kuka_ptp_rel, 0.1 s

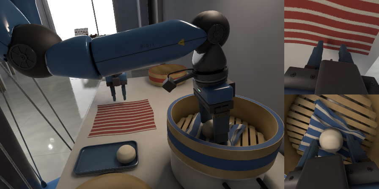R joints -3 35 63 0 -89 0, 668 -185 133, 14 0 -99, 5 -100 0, 68. L joints 0 -9 107 0 -98 -86, 378 216 44, 0 0 -100, -100 -7 0, 39. Torso joints 713. Base. Camera 512 -518 390, -3 91 -42, 100 -1 -9

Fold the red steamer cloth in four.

R: PTP_REL {A1 0.00, A2 0.01, A3 0.41, A4 0.00, A5 -0.41, A6 0.00}
